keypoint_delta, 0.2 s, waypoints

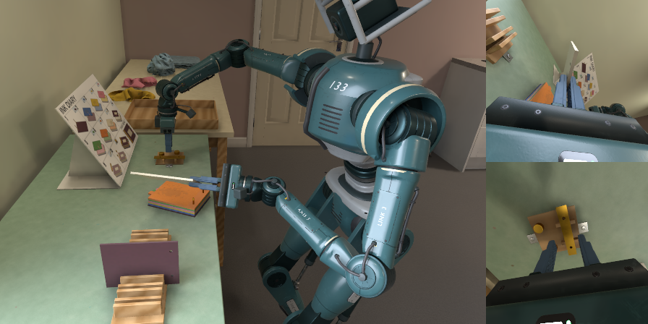R -242 542 1181, -1 100 0, 12 0 -99, 40. L -104 473 813, -99 -1 14, 8 -82 57, 4. Base. Camera 604, 2 45 89, 100 -5 0

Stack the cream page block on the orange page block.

L501513516501502505501498515
